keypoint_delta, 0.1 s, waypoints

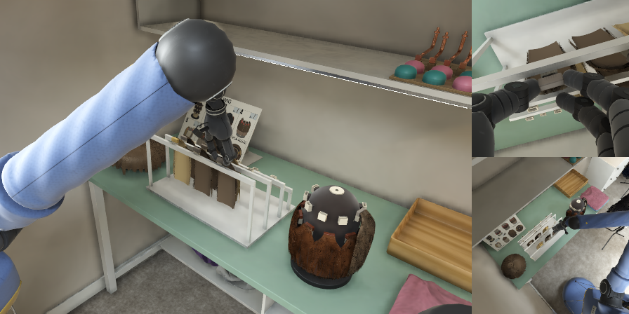R -15 571 1061, 13 96 24, -54 -13 83, 21, tips 0 -23 176, 15 23 178, -15 18 177. Base. Camera 850, 2 47 88, 100 -5 0

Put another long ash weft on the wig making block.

R501474500492499511508502487t500503499i500494499m500499500 B500500500
